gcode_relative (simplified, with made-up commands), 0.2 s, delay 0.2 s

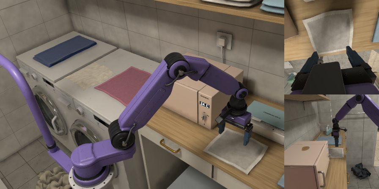R 482 -278 955, -1 1 -100, 3 -100 -1, 94. Camera -249 -647 1759, 52 62 -59, 70 -70 -12

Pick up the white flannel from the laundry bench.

G91 G1 X2.3 Y-0.2 Z-4.5
